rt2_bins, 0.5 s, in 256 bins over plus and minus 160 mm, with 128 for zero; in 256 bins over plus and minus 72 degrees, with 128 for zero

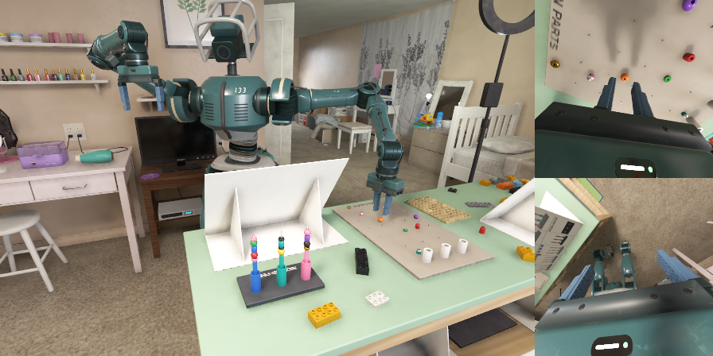R 377 -177 404, 0 0 -100, 0 -100 0, 110. L 239 592 57, 0 0 -100, 68 73 0, 28. Base. Camera 1194 407 504, -91 -21 -35, -22 98 -1

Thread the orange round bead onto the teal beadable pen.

0 128 128 128 128 128 128 0 128 129 107 128 128 128 189 128 128 128
